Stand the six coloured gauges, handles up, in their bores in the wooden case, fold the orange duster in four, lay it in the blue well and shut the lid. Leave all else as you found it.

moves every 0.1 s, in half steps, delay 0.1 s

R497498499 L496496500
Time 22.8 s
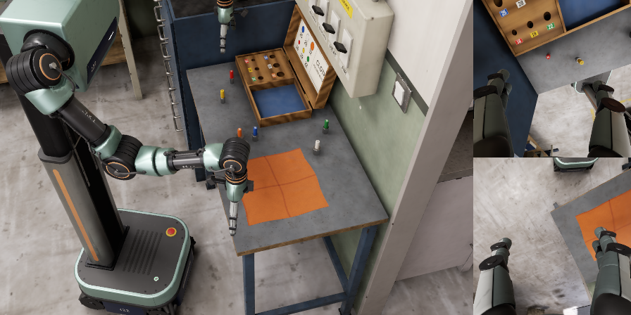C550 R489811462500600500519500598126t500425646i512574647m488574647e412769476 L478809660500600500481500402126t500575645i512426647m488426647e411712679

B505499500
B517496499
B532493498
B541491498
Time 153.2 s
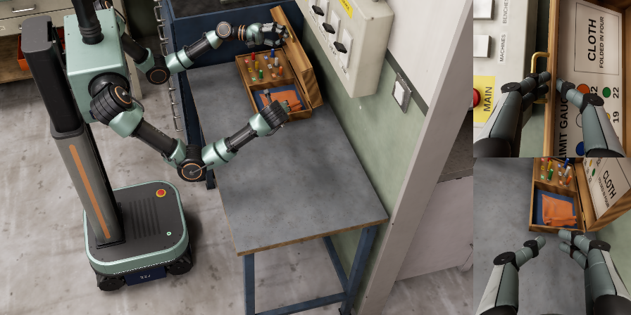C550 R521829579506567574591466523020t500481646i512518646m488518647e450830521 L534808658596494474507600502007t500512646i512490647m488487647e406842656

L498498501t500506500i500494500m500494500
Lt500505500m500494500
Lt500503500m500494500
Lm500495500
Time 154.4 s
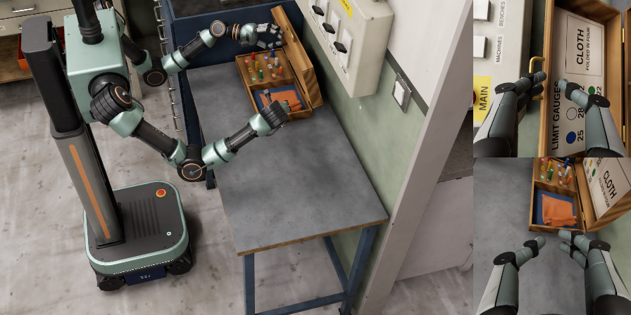C550 R521829579506567574591466523020t500481646i512518646m488518647e450830521 L527809656596505473494600499020t500518646i512483647m488480647e403844655

R498498501500502500500 L492456497490500547500
L498444501488500557500
L499436503486500562500m500501500
R497498499 L503446505487500560500
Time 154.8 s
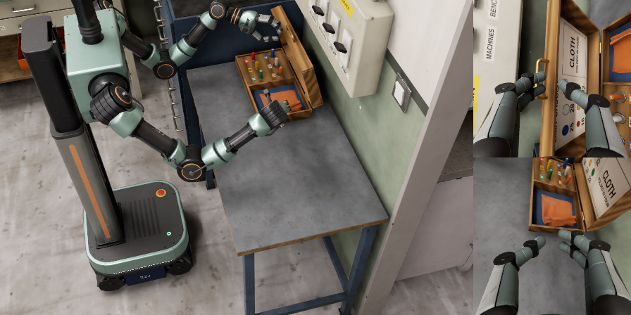C550 R521829579507567574591466522020t500481646i512518646m488518647e450830521 L526801656589535472461591490019t500518646i512483647m488482647e414836657

L512462510489500550500
L525482515492500542500
L536500514493500532500
L535512507494500521500
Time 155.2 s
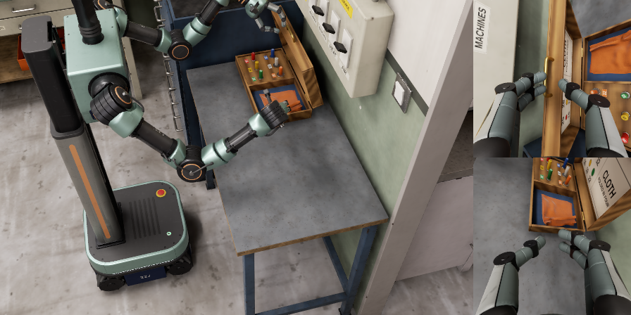C550 R521829579507567574591466522020t500481646i512518646m488518647e450830521 L529796658573561468433572484018t500518646i512483647m488483647e430818663

L522520496
L494522487500500496500
L459526484503500488500
L429530481506500479500
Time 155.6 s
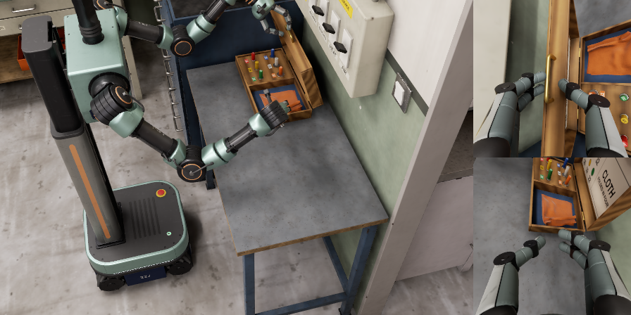C550 R521829579507567574591466522020t500481646i512518646m488518647e450830521 L532800657570563467430569483019t500518646i512483647m488482647e433813663

L412540479506500475500m500502499
L404554478507500472500
L405564479507502472500
L411570481507502472500i500502500
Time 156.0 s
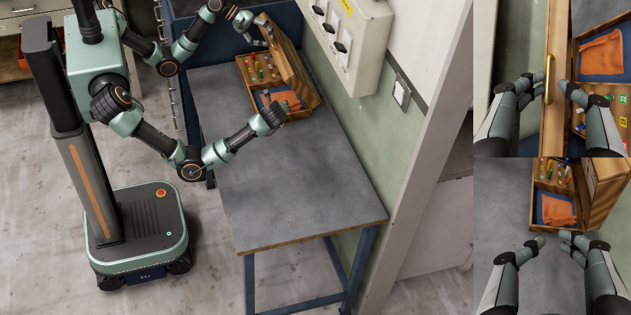C550 R521829579507567574591466522020t500481646i512518646m488518647e450830521 L515809653581551470443581486019t500518646i512482647m488483646e417834657

R498498501 L418576482506500475500i500501500
L428582484504500476500
L435590485505500478500
L448590490506500479500
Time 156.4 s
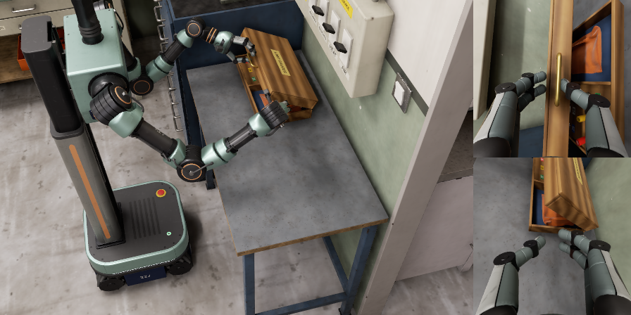C550 R521829579507567574591466522020t500481646i512518646m488518647e450830521 L499825649588537472459591490019t500519646i512483647m488483646e389850649

L458588492504500480500
L468582493503500483500t500499499
L476570496502500486500t500498499
L483556497504500489500
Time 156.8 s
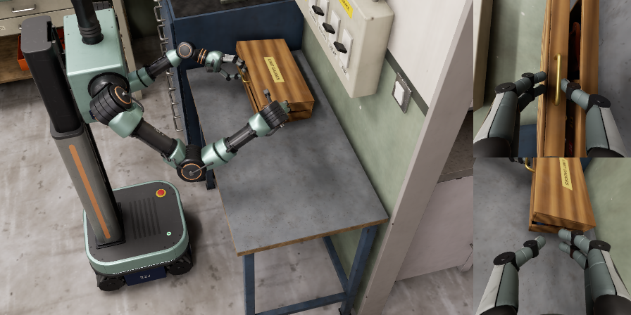C550 R521829579507567574591466522020t500481646i512518646m488518647e450830521 L491843647593526473471595493019t500520646i512483647m488483646e366853643

L488544499503500492500
L493534499t500497499
L493528499501500497500t500496499m500501500
L495526498t500499500m500505499
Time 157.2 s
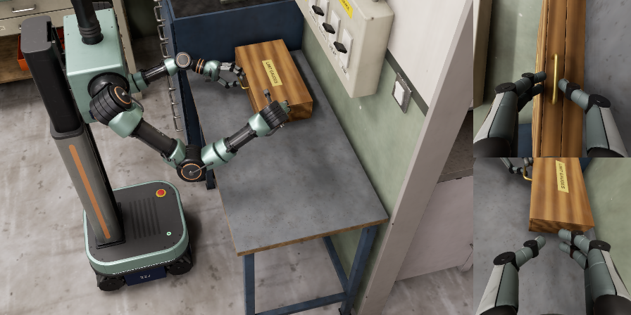C550 R521829579507567574591466522020t500481646i512518646m488518647e450830521 L489851647594521473477597494021t500518645i512483647m488477648e359853642

Lt500501500m500510498
L500512500499502503500m500515497
L502508499m500519496
Lm500521495
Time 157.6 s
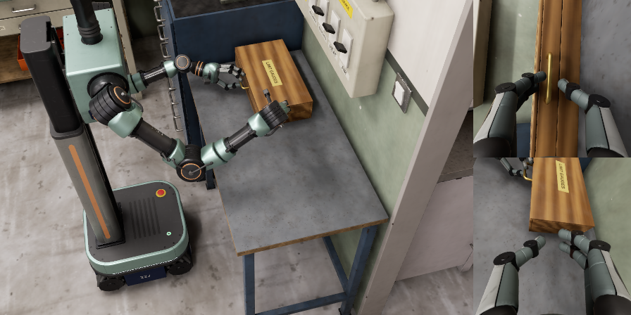C550 R521829579507567574591466522020t500481646i512518646m488518647e450830521 L489853647594520473478597495024t500518645i512483647m488470649e358853642

Lm500524494
L490502503t500506501i500494500m500519494
L470490508t500506500m500519493
L445472516t500505500m500519492
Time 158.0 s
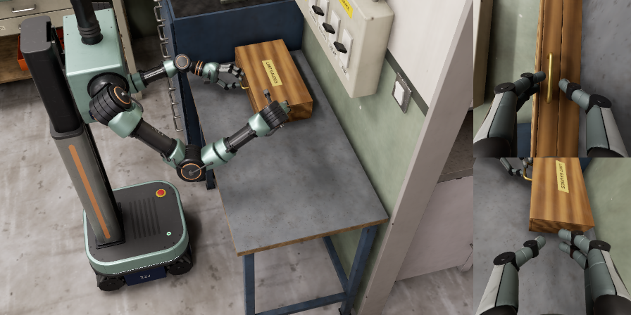C550 R521829579507567574591466522020t500481646i512518646m488518647e450830521 L488853647594520473478597495024t500521646i512481647m488479647e357853642

L430444521m500499500
L430440521m500491503
L444450516m500489504
L465470510
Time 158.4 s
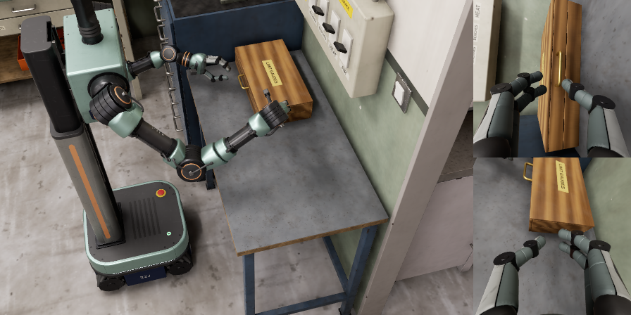C550 R521829579507567574591466522020t500481646i512518646m488518647e450830521 L475843651594521473476597495027t500524645i512477647m488483645e345851653

L485484505m500496501
hold
hold
hold
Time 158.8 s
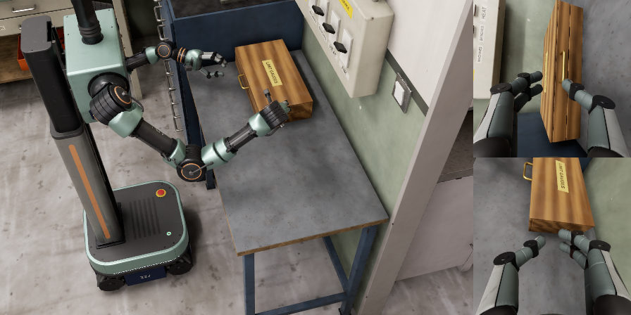C550 R521829579507567574591466522020t500481646i512518646m488518647e450830521 L472840652594521473476597494030t500524645i512477647m488477647e341849659

L497498499
hold
hold
hold
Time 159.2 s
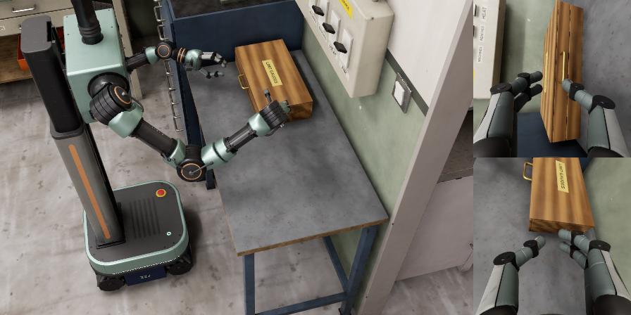C550 R521829579507567574591466522020t500481646i512518646m488518647e450830521 L472840652594521473476597494030t500524645i512477647m488477647e341849659

hold
hold
hold
hold
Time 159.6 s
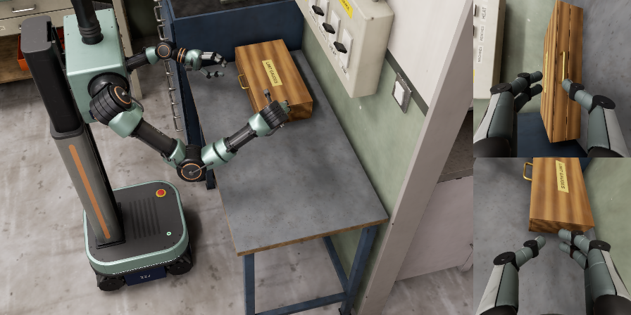C550 R521829579507567574591466522020t500481646i512518646m488518647e450830521 L472840652594521473476597494030t500524645i512477647m488477647e341849659

done
